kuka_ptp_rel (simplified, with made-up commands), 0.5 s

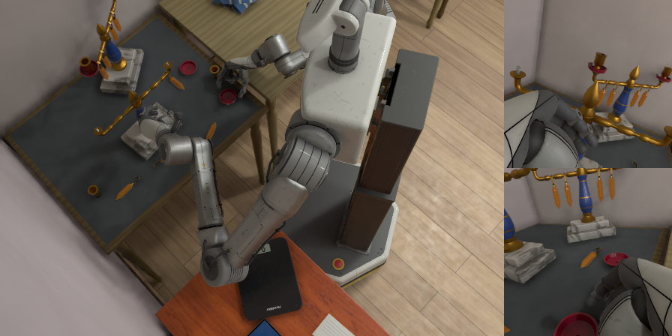R joints -10 39 -40 115 -2 -31 85, 450 -169 34, 15 65 -74, 97 -22 0, 45, tips 12 9 134, 16 92 135, 7 47 80, -11 43 71. L joints 20 41 -44 125 17 -50 94, 570 65 232, 9 -76 -64, -99 -12 0, 29, tips 15 -28 134, 24 -73 136, 7 -74 136, -11 -75 132. Torso joints 811. Base. Camera -29 705 1702, 17 -34 -92, -95 -31 -7

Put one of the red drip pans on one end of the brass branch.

R: PTP_REL {A1 0.34, A2 -2.30, A3 -0.42, A4 -2.26, A5 -1.02, A6 0.55, A7 -0.63}
R: GRIP(35.3)
R: SET_thumb({thumb_x 1.8, thumb_y 8.1, thumb_z 0.8})
R: SET_index({index_x 0.1, index_y -11.0, index_z 0.7})
R: SET_middle({middle_x 0.8, middle_y 0.0, middle_z 0.6})
R: SET_ring({ring_x 0.0, ring_y 0.0, ring_z 1.1})
L: GRIP(28.8)
